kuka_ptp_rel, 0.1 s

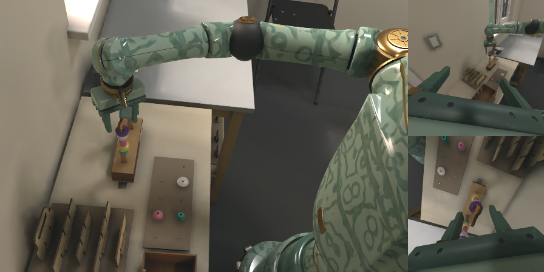R joints 87 18 -75 47 111 -112 121, 634 -202 222, 0 -1 -100, 83 55 0, 56. L joints -2 63 47 137 -92 77 -52, 375 286 487, 63 -70 -34, -78 -53 -34, 110. Torso joints 337. Camera 497 376 953, -7 -61 -79, -99 -4 12

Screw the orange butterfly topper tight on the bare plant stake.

R: PTP_REL {A1 -0.47, A2 -0.30, A3 1.30, A4 -0.22, A5 -0.84, A6 -0.83, A7 -11.79}
